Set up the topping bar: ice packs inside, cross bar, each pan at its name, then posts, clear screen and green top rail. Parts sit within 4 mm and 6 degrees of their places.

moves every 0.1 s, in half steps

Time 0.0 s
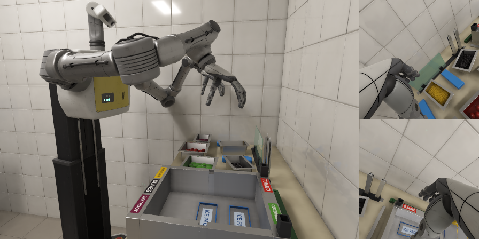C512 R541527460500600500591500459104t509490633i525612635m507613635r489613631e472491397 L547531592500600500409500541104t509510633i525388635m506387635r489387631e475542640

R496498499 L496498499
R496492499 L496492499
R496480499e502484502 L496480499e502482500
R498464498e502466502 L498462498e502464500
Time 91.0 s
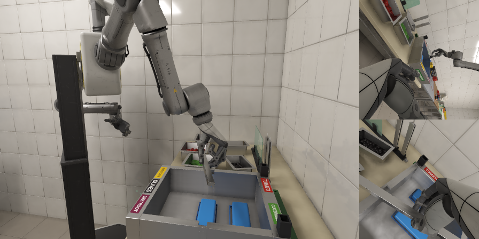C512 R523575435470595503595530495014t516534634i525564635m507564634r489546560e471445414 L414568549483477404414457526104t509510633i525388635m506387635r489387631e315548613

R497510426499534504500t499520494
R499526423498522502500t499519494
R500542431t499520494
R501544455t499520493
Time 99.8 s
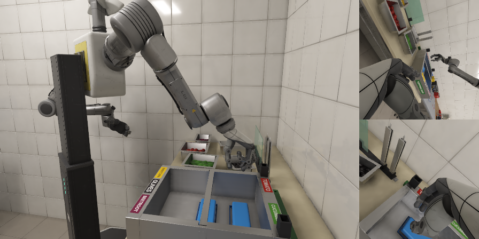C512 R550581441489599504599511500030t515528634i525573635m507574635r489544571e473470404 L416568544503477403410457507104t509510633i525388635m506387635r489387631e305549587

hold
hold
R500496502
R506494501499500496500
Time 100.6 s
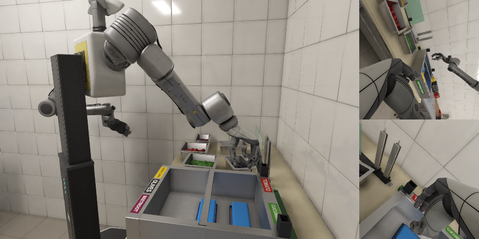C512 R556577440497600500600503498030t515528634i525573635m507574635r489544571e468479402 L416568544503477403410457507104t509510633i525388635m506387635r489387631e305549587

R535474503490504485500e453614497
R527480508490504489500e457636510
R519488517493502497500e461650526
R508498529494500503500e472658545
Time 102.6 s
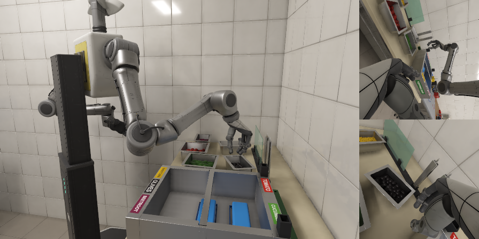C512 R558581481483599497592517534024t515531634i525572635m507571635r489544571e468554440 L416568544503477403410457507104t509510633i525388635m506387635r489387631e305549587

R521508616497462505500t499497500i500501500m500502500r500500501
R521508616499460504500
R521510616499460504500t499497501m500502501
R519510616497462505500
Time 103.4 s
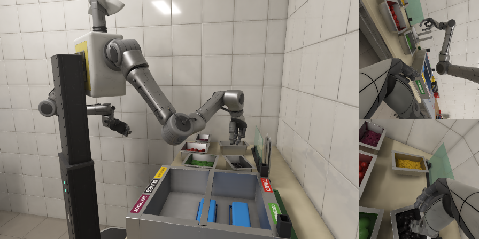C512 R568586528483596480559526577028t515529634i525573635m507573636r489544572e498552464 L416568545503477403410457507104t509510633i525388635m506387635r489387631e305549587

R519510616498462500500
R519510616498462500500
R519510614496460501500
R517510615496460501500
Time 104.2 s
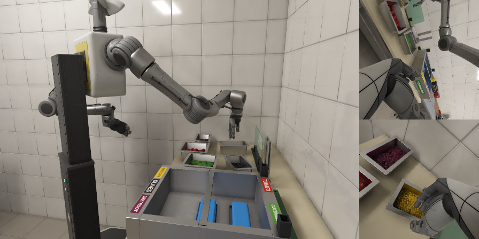C512 R577592575495594467510534594028t515529634i525573635m507573636r489544572e520539506 L416568545503477403410457507104t509510633i525388635m506387635r489387631e305549587

R517522605500482498500
R512524581500490498500
R508522555502494498500
R502514528
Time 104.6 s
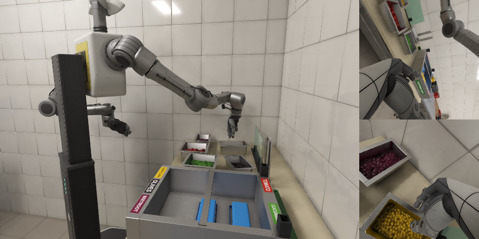C512 R580597593498594465501535594028t515529634i525573635m507573636r489544572e521530528 L416568545503476403410457507104t509510633i525388635m506387635r489387631e305549587

R499504508502500498500
hold
hold
hold
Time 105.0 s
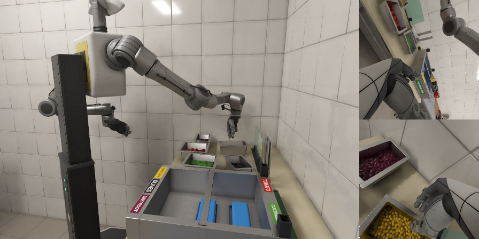C512 R580598594499594466502534594028t515529634i525573635m507573636r489544572e521530530 L416568545503477403410457507104t509510633i525388635m506387635r489387631e305549587

hold
R497498496
hold
hold
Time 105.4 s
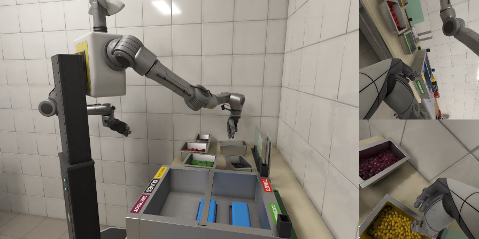C512 R580598594499594466502534594028t515529634i525573635m507573636r489544572e521530529 L416568545503477403410457507104t509510633i525388635m506387635r489387631e305549587

hold
hold
R496510501
R494520503
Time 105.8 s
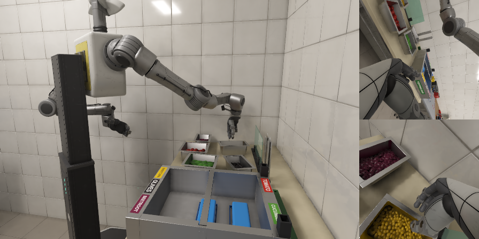C512 R580599594499594466502534594028t515529634i525573635m507573636r489544572e520530529 L416568545503477403410457507104t509510633i525388635m506387635r489387631e305549587

R492530503500498500500
R494534503t500503500i500499500m500498500
R496532501t501506500i500496500m500495500
R498524498m500494500
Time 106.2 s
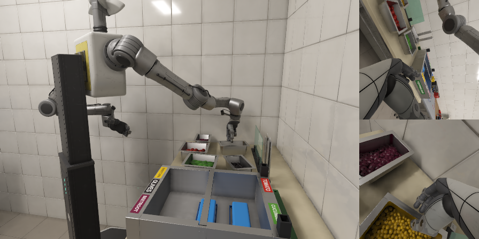C512 R579606595499594466501534594024t515531634i525572635m507571636r489544572e519530534 L416568545503477403410457507104t509510633i525388635m506387635r489387631e305549587

R499512496t501505500i500496500m500494500
R497506496t501504500i500496500m500494500
R497500496t501504500i500496500m500494500
R497498494t500499500i500496500m500494500
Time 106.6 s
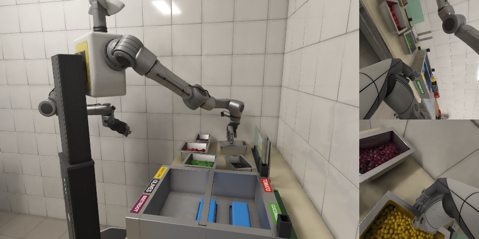C512 R580608594499594466501534594011t516537635i525566635m507562636r489544572e518530534 L416568545503477403410457507104t509510633i525388635m506387635r489387631e305549587

Rt500499500i500496501m500494500
R497498496i500496500m500494500
R497498496i500494500
R497498494i500494500
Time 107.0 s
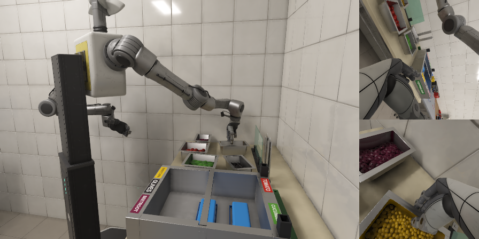C512 R580608594499594466501534594007t516535635i526561636m507556636r489544572e518530534 L416568545503477403410457507104t509510633i525388635m506387635r489387631e305549587

Ri500494500m500499499
Rt501505499i500499499m500497498
Rt501513496i499496497m499493496r500500498
Rt502522492i498493496m499489494r500500497
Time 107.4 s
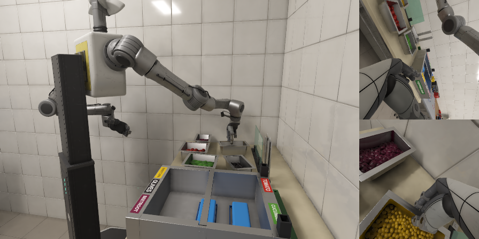C512 R580608594499594466501534594000t517539634i525556634m507555635r489544571e518530533 L416568545503477403410457507104t509510633i525388635m506387635r489387631e305549587

Rt503527489i497490495m498486492r500500497
Rt502525490r500500497
Rt502525489i498491496m497485492r500500497
Rt502525489r500500497
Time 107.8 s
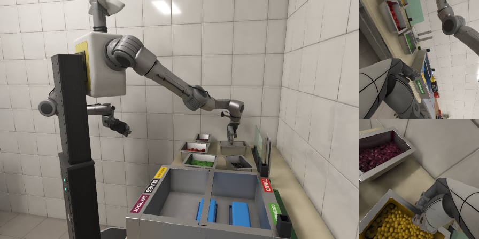C512 R580608594499594466501534594000t517540634i524555634m507554635r489544567e518531533 L416568545503477403410457507104t509510633i525388635m506387635r489387631e305549587

R498496498t502525489r500500497
R498494500t502525489r500501497
Rt502525489r500501497
Rt502525489r500501497
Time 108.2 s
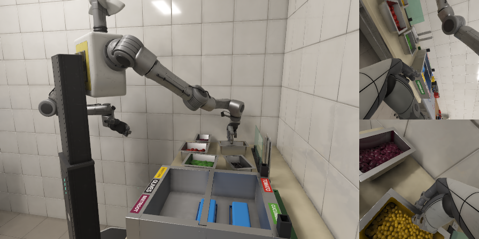C512 R580608594499594466501534594000t517540633i525555634m505554635r489545563e518530533 L416568545503477403410457507104t509510633i525388635m506387635r489387631e305549587

Rt502525489
Rt501525489r500501498
R497486496t501525489
R495468493t501525489r500501499
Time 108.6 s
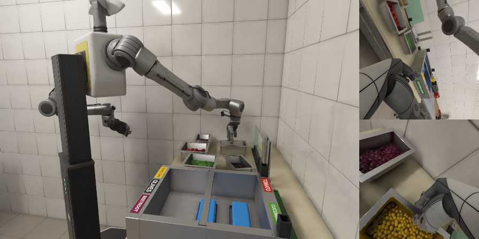C512 R580606594499594466501534594000t517540634i525555634m505554635r489546560e519531532 L416568545503476403410457507104t509510633i525388635m506387635r489387631e305549587

R489448479t501525489
R478430461t501525489
R469426438500502500500t501525489
R460428423500504500500t500525489
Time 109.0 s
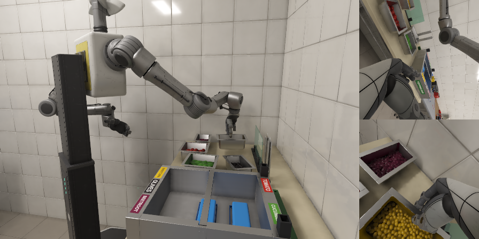C512 R575593585500594467502533594000t517540634i525555634m505554635r489546560e519537516 L416568545503477403410457507104t509510633i525388635m506387635r489387631e305549587

R455440412498504502500t500525489
R452452406498504502500t500525489
R449462404498504502500t500525489
R447466403498504502500t500525489
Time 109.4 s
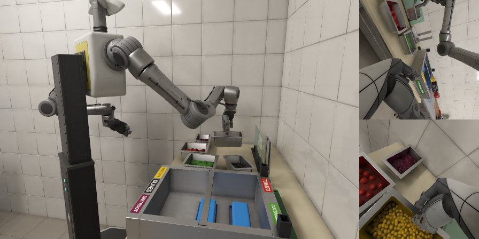C512 R565584566499595467505533594000t517540634i525555634m505554635r489546560e516544494 L416568545503477403410457507104t509510633i525388635m506387635r489387631e305549587

R447470401496504503500t499525489
R449474400496506503500t499525489
R449476400t499525489
R447478401498504502500t499525489e459510411
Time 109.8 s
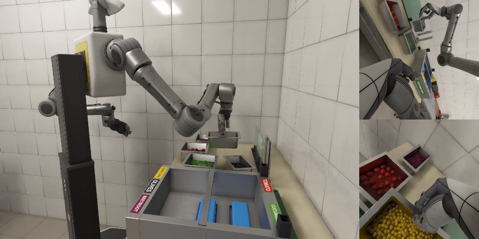C512 R555579545498594467507533594000t517540634i525555634m505554635r489546560e509547474 L416568545503477403410457507104t509510633i525388635m506387635r489387631e305549587

R447478399498504502500t499525489e453506412
R447480401498504502500t499525489
R447480401498504502500t498525489
R447482401498506502500t498525489
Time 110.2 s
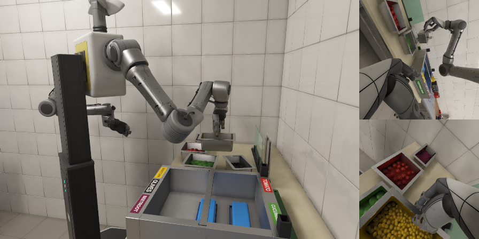C512 R544576525497595468510532594000t517540634i525555634m505554635r489546560e498547455 L416568545503477403410457507104t509510633i525388635m506387635r489387631e305549587

R447480401t498525489
R447480401498504502500t498525489e435484419
R447482401498504502500t498525489e430482423
R447482401498504502500t498525489e424478424
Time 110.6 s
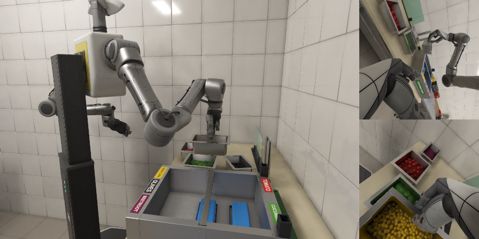C512 R534572504496595469513532594000t517540634i525555634m505553635r489546560e483544437 L416568544503477403410457507104t509510633i525388635m506387635r489387631e305549587

R447482401496504503500t497525489e420474427
R447482399496506503500t497525489e415472432
R447484399t497525489e410470437
R447486401498504500500t497525489
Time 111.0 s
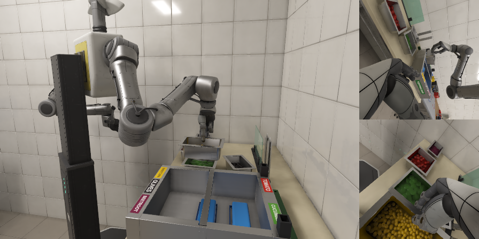C512 R524569484495595469516532593000t517540634i525555634m505553635r489546560e465539423 L416568544503477403410457507104t509510633i525388635m506387635r489387631e305549587

R447488401498504500500t497525489
R447492399498504502500t496525489
R447496401498504502500t496525489e398470469
R447502403t496525489e398474479
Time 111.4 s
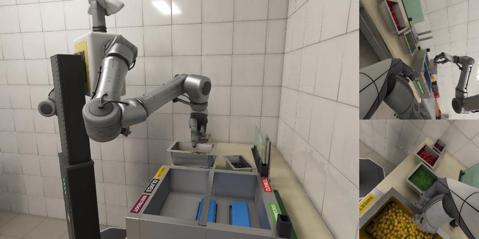C512 R514568465494595469518531593000t517540634i525555634m505553635r489546560e444532414 L416568544503477403410457507104t509510633i525388635m506387635r489387631e305549587

R453512412t496525489
R461524429496502501500t496525489
R475530453t496525489
R489526477t495525489
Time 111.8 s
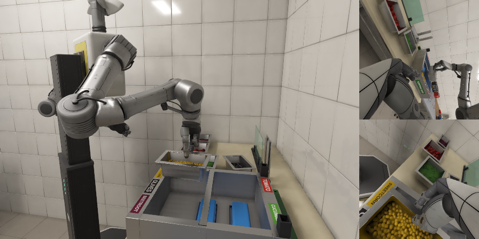C512 R506574449493595469519532593000t517540634i525555634m505553635r489546560e428529413 L416568544503477403410457507104t509510633i525388635m506387635r489387631e305549587

R495516495t495525489
R500506502t495525489
Rt495525489
R499496504t495525489
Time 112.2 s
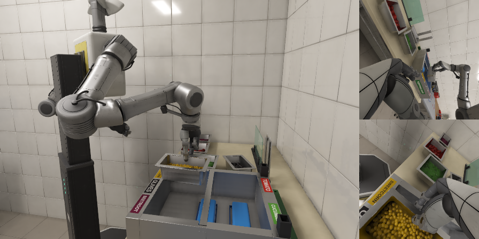C512 R506576449493595469519532593000t517540634i525555634m505553635r489546560e426529413 L416568544503477403410457507104t509510633i525388635m506387635r489387631e305549587

Rt494525489
Rt494525489
Rt494525489
R503498506t494525489
Rt494525489
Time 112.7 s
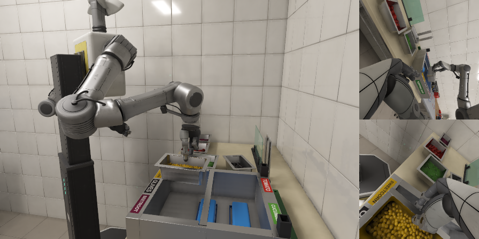C512 R506576449493595469519532593000t517540634i525555634m505553635r489546560e427530413 L416568544503477403410457507104t509510633i525388635m506387635r489387631e305549587

Rt494525489
Rt493525489
Rt493525489
R499498504t493525489
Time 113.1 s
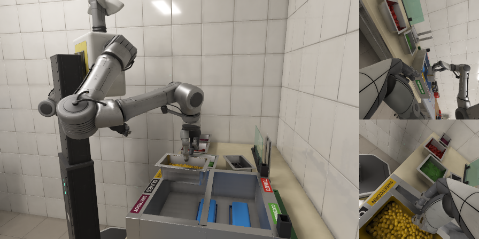C512 R506576449493595469519532593000t517540634i525555634m505553635r489546560e427530414 L416568544503477403410457507104t509510633i525388635m506387635r489387631e305549587

R497514507496496503500t493525489
R495532507494492503500t493525489
R495546509492488503500t493525489
R495550509492486503500t492525489e506518511
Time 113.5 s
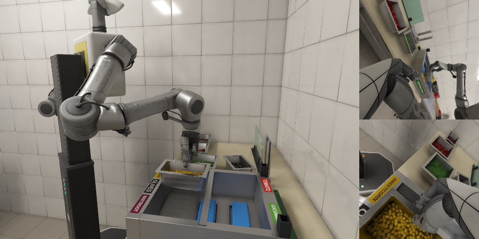C512 R505584450493593465513536593000t517540634i525555634m505553635r489546560e428531414 L416568544503477403410457507104t509510633i525388635m506387635r489387631e305549587

R495552507494488503500t492525489i498492497
R497552507496492501500t492525489
R499544504496496501500t492525489
R498532502498498500500t492525489i499491496
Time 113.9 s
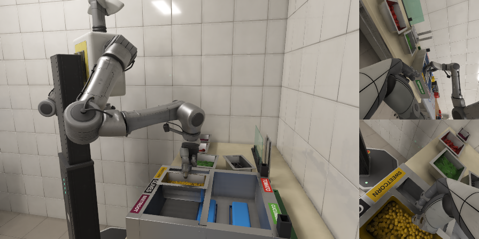C512 R505594450494592462508538592000t517540634i524555634m505553635r489546560e428535417 L416568544503477403410457507104t509510633i525388635m506387635r489387631e305549587

R498514502t491525489
R499502504t491525489
Rt491525489
Rt491525489
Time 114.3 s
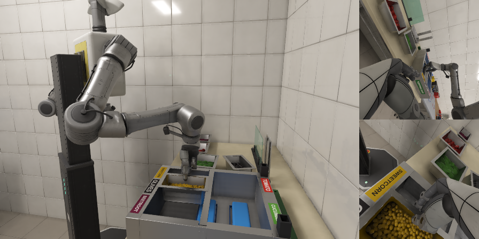C512 R505596450495593463508537592000t517539634i525555634m505553635r489546560e428536418 L416568544503477403410457507104t509510633i525388635m506387635r489387631e305549587

R500498502500500500500t496520492i498494497m500488493
R500498502502500500500t497508497i499498499m500496498
R500496502504500499500t500499500i500501500m499500500
R499496504510502499500m498501500
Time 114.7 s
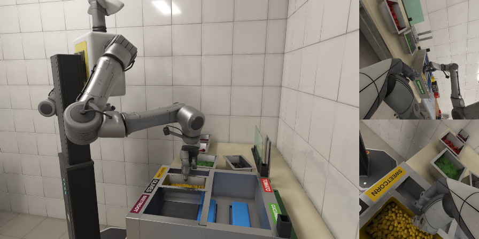C512 R505596451495594465508535593001t516537634i525556634m505554635r489546560e428535418 L416568544503477403410457507104t509510633i525388635m506387635r489387631e305549587

R499496504516504498500i500501500
R499496504524504496500t500500499m500501500
R498494502529504494500t500498500i500502500m500503500
R500492502535506493500t499494500i501508500m500508500r500499503e470508513
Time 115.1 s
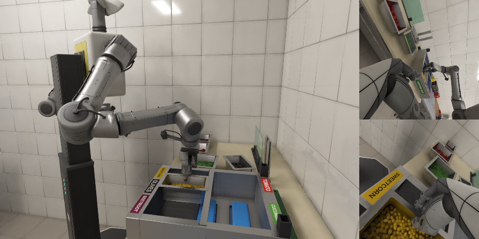C512 R505595452497599483512517598006t516535634i525558634m505556635r489546560e424535418 L416568544503477403410457507104t509510633i525388635m506387635r489387631e305549587

R500490500537506492500t498491500i501513500m500515500r500499506
R502490500539506492500t498489500i500516501m501516501r500499506
R500492500538506494500t499494500i500509501m501511500r500499506
R500492500538506494500t500499500m501505500r500499505
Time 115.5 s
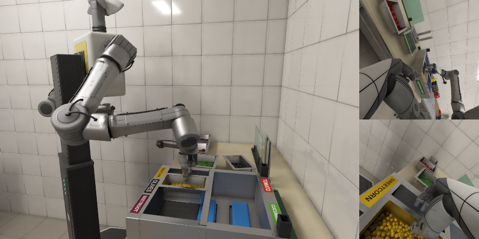C512 R505594453502599511516489598032t514525634i526574635m506573635r489544568e419537421 L416568544503477403410457507104t509510633i525388635m506387635r489387631e305549587

R500492498538506494500t500502500r500499504
R499492496538506494500t500502500
R500494498536506495500m501500500
R504496516522504497500
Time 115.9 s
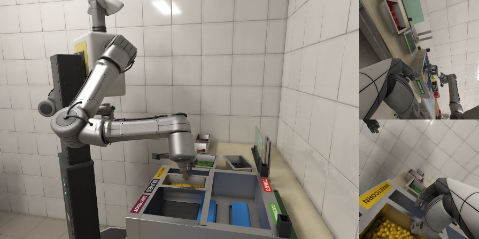C512 R506592453507593535519464591031t515527634i526573635m507574635r489544571e417540424 L416568544503477403410457507104t509510633i525388635m506387635r489387631e305549587

R510498537508502499500t500501500
R512498555
R515498558
R511498549t500503500
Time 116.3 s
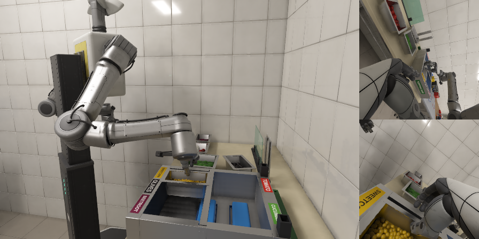C512 R508592463507593536519463591031t515526634i526573635m507574635r489544571e418543427 L416568544503477403410457507104t509510633i525388635m506387635r489387631e305549587

R509498535
R503498520
hold
R500496500t500502500
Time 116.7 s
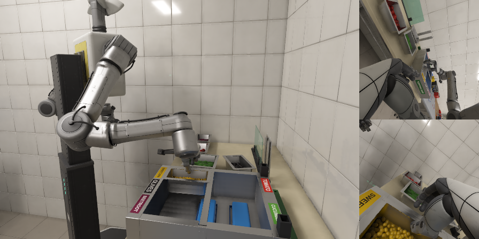C512 R509592466507593536519463591030t515528634i526573635m507574635r489544571e419545428 L416568544503477403410457507104t509510633i525388635m506387635r489387631e305549587

R500490498
R500480498t500502500
R498470500t500499500
R498476502
